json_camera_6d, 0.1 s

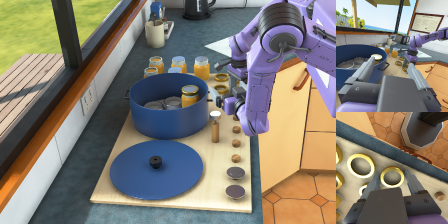R 283 -76 1633, 6 86 51, 43 44 -79, 72. L 194 -75 1329, -25 -48 84, 97 -18 18, 94. Base. Camera 817, -6 -86 -51
{"right": {"position": [0.283, -0.076, 1.633], "rotation": [0.899, -0.273, 0.344, 0.434, 0.439, -0.787], "gripper": 0.072}, "left": {"position": [0.194, -0.075, 1.329], "rotation": [-0.065, -0.856, -0.513, 0.967, -0.182, 0.180], "gripper": 0.094}, "base": [0.000, 0.000, 0.000]}

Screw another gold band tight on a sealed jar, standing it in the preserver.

{"right": {"position": [0.283, -0.076, 1.633], "rotation": [0.899, -0.273, 0.343, 0.434, 0.439, -0.787], "gripper": 0.050}, "left": {"position": [0.194, -0.075, 1.329], "rotation": [-0.066, -0.855, -0.514, 0.966, -0.183, 0.180], "gripper": 0.094}, "base": [0.000, 0.000, 0.000]}
